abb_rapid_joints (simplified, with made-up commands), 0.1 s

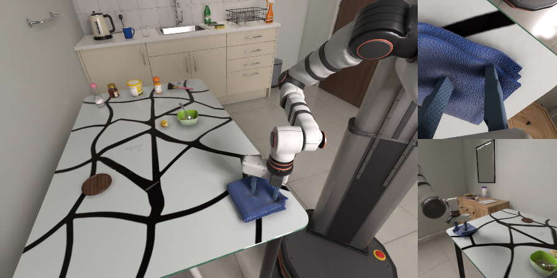R joints -38 40 130 30 -85 19, 237 -299 22, 2 -2 -100, -9 100 -2, 56. Torso joints 782. Camera 692 -250 553, -70 -40 -59, -47 88 -5
MoveAbsJ [-37.6,40.5,129.5,29.7,-84.7,19.4], v10, fine, tool0;
g_MoveTo 55.6;
Set_torso [782.2];

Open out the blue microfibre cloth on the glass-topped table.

MoveAbsJ [-37.5,40.0,128.5,30.6,-84.4,18.7], v40, fine, tool0;
g_MoveTo 55.4;
